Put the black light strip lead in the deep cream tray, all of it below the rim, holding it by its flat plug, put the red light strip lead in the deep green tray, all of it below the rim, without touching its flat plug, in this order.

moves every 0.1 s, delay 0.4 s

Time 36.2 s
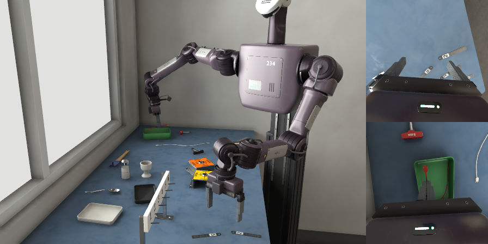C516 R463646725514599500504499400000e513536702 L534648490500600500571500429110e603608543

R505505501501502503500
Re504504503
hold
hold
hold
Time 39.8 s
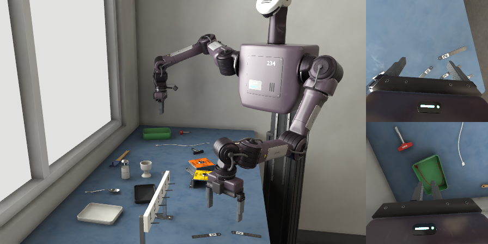C516 R468624722500600500481500402020e535524710 L534648490500600500571500429110e603608543

hold
hold
hold
hold
hold
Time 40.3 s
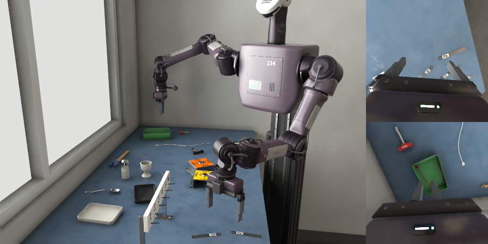C516 R468624722500600500481500402020e535524710 L534648490500600500571500429110e603608543

done
